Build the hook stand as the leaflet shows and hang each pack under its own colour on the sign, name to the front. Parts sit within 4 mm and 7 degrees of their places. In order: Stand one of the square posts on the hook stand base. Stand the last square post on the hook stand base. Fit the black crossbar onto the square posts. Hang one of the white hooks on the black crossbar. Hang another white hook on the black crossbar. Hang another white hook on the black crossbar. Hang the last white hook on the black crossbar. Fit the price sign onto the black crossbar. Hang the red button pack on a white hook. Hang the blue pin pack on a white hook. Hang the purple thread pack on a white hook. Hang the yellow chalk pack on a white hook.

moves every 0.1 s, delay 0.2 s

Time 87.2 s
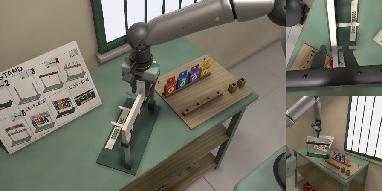C550 R499679404499600500405499531034e583589391

R523489518500468500520
R526492521500464500500
R526493522500462500500
R527495522500461499500
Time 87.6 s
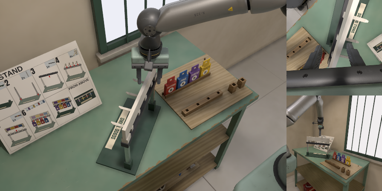C550 R507673411499600500400499492054e591587394

R527496522500462499500
R526497522500462500500
R526498521500462500500
R524500521500461499500
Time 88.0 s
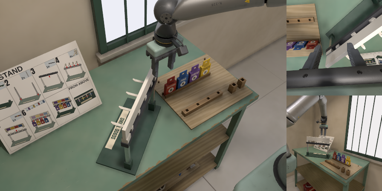C550 R519670421499600500422500438054e603588399

R521502521501461498500
R518506520503462497500e516514515
R516509519504462497500
R514512518504462496500
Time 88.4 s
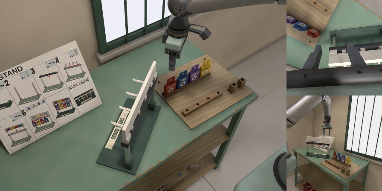C550 R529671430501600502471502404054e613592405

R511514517504462496500
R509516517505463496500
R507518516506463496500
R505519515506462496500
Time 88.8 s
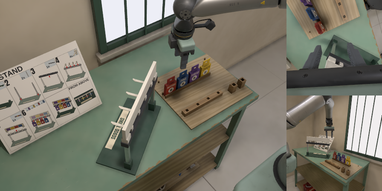C550 R535676438503600509529508405054e618598411

R504521515506462496500
R502523515506463495500
R500524514506463495500e508518513
R499525513506462496500e509520513
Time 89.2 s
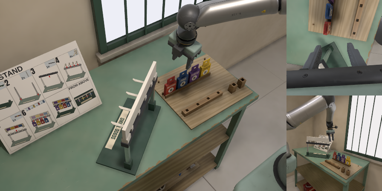C550 R537685445501598520577512438054e622604415

R499526512506462496500e509520511
R496527511505462496500
R495528511505463496500
R495528511505464496500
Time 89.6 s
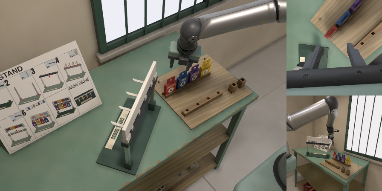C550 R537697451494596528599509493054e625612421

R495527509504466496500
R495521506503474497500e504520509
R497514504502483498500e503514506
R499506502501492499500
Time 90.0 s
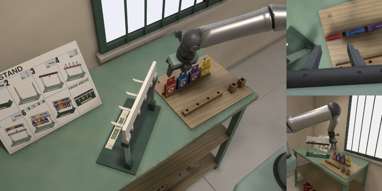C550 R534709455485595528589501545054e627622425

R500502500501498500500
hold
hold
R497510503
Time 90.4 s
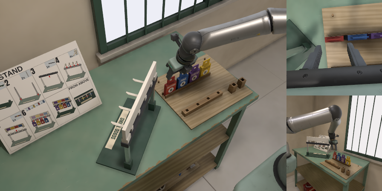C550 R534712456483595528584500554054e628625427

R495521507
R495526508
R496525507
R496520505
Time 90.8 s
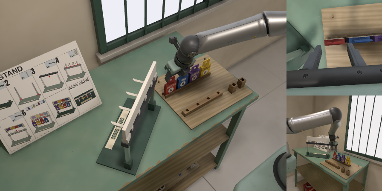C550 R532718458483595528584500554054e626628428

R497513504e497512504
R499506502
hold
R500500500
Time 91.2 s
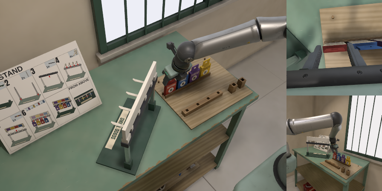C550 R531725460483595528584500554054e623634430

R500500500500500500460
R500500500500500500460
R500500500500500500461
hold
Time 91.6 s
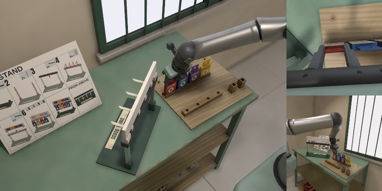C550 R531726460483595528584500554039e623635431

hold
hold
R500489500
R499478500500502500500
R494472501500509500500
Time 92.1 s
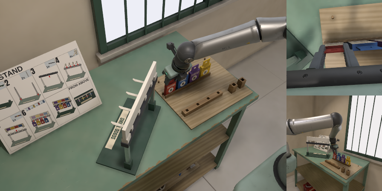C550 R531725460483595528584500554036e623635431

R487470504500516500500
R480467507500522500500e473487495
R474464509500525500500
R470464508500526500500
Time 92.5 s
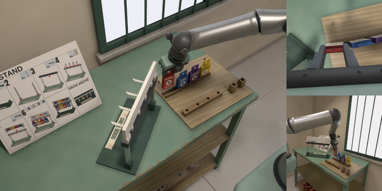C550 R527712461487594530592500539036e620628428

R468466505500526500500
R467472501500527500500
R465477496501527500500
R464484490501526500500
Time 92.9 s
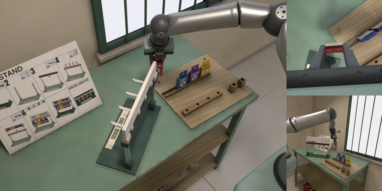C550 R514697464500595532600500499036e602623425

R463490483501526500500
R461498477500526499500
R460504471500525500500
R463508467501525500500
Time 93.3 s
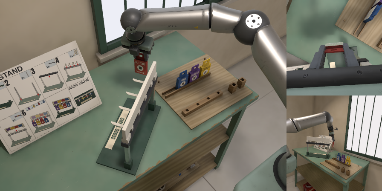C550 R497690459514595529591500458036e579625418

R468508465501526500500
R473508463500526500500
R479507464500526500500
R484506465500526500500
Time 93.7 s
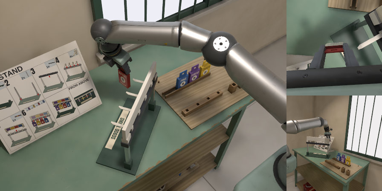C550 R481694444524595522567500426036e556634406

R488505465501526500500
R492504466500526500500
R494504466500526500500
R496504465500526500500
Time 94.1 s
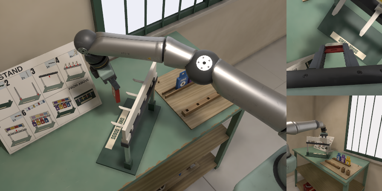C550 R475696428531594511532500405036e543641394

R498503465500526500500
R500502468499526500500
R501502471499524500500
R502501479500518500500
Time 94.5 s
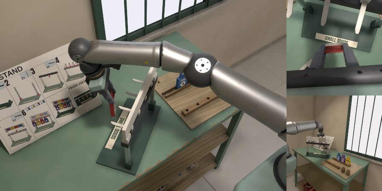C550 R473698412533594498492501400036e542642392

R502501487500512500500
R502501494499507500500
R501500498
hold
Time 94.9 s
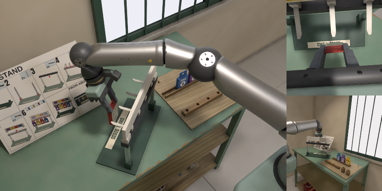C550 R474698404531594490468500405036e545639395

hold
R500500500500500500506
hold
hold
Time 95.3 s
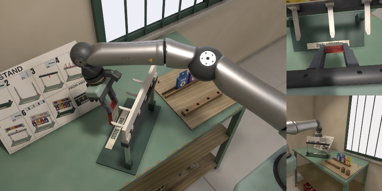C550 R474698404531594489467500406036e545639396

R500500501500500500506
hold
hold
hold
R507500497e509497510
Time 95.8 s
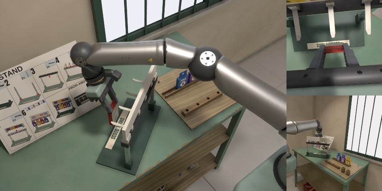C550 R474698404531594489467500406037e545639396

R514500495
R515499496
R511499496
R509501497500499500500
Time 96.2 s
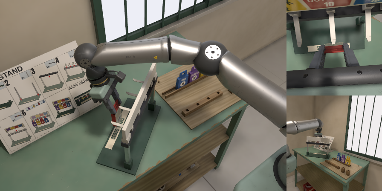C550 R478698403531594489467500406037e549638400

R509502497
R510502497
R510501496
R511501496
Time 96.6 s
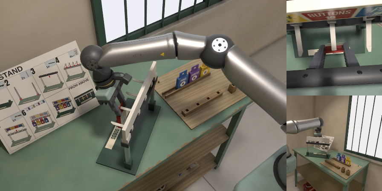C550 R482699401531594489468500405037e554635404

R511501496
R507503498
R503504499
hold
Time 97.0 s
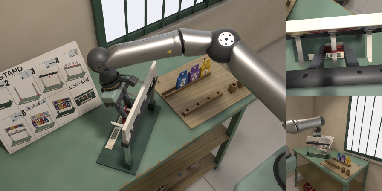C550 R487700399531595489467500405037e558632407

R500501500
hold
hold
hold
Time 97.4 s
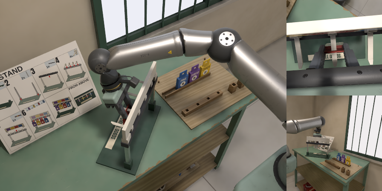C550 R487701399531594489467500405037e559632408

R500500500500500500515
hold
hold
hold
hold
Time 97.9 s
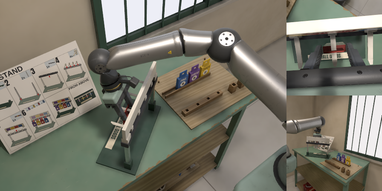C550 R487701399531594489467500405052e559633408

hold
R498487501
R496473502
R497463504500495500500
R500458509500489500500
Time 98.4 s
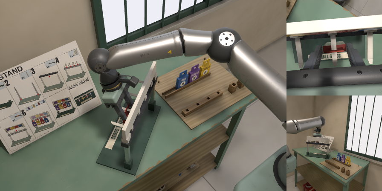C550 R487699399531594489467500405052e559632407

R509460519500481500500
R519467529500474500500e516475500
R526475535500471500500e524470502
R528481535500470500500e529472505
